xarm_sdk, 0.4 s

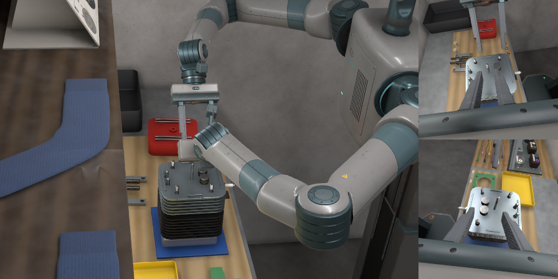R 519 -59 278, 0 71 -71, 100 -1 -1, 62. L 539 58 320, -1 -70 -71, -100 1 0, 25. Base. Camera 796 1455 1394, -16 -80 -58, -99 15 6
right.set_servo_cartesian([519.3, -59.5, 277.6, -179.4, -45.0, 89.1])
right.set_gripper_position(410)
left.set_servo_cartesian([538.8, 57.6, 320.2, 179.8, -44.8, -90.2])
left.set_gripper_position(165)
base.move(0.0, 0.0, 0.0)

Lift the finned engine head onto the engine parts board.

right.set_servo_cartesian([519.7, -44.9, 264.9, -179.4, -45.0, 89.1])
left.set_servo_cartesian([539.7, 43.0, 307.4, 180.4, -45.3, -90.2])
